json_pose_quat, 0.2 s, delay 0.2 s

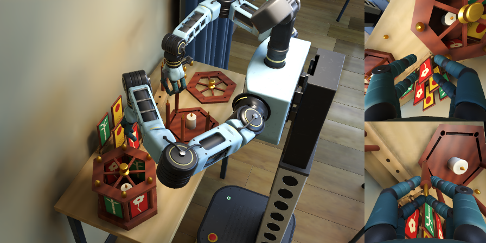R 418 -33 169, 0 0 -100, -90 44 0, 10, tips 19 -12 131, 19 14 131, -19 6 128, -19 -6 128. L 404 279 246, 0 0 -100, 72 69 0, 27, tips 18 22 131, 19 -22 131, -19 -22 131, -19 22 131. Base. Camera -65 1085 1285, 25 -64 -73, -92 -39 2
{"right": {"position": [0.418, -0.033, 0.169], "rotation": [0.000, -0.527, 0.850, 0.000], "gripper": 0.010, "thumb": [0.019, -0.012, 0.131], "index": [0.019, 0.014, 0.131], "middle": [-0.019, 0.006, 0.128], "ring": [-0.019, -0.006, 0.128]}, "left": {"position": [0.404, 0.279, 0.246], "rotation": [0.000, -0.392, -0.920, 0.001], "gripper": 0.027, "thumb": [0.018, 0.022, 0.131], "index": [0.019, -0.022, 0.131], "middle": [-0.019, -0.022, 0.131], "ring": [-0.019, 0.022, 0.131]}, "base": [0.000, 0.000, 0.000]}

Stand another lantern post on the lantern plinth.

{"right": {"position": [0.418, -0.033, 0.157], "gripper": 0.000, "thumb": [0.019, -0.002, 0.127], "index": [0.019, -0.003, 0.124], "middle": [-0.019, -0.002, 0.125], "ring": [-0.019, 0.001, 0.124]}, "left": {"gripper": 0.028, "thumb": [0.019, 0.022, 0.131]}}
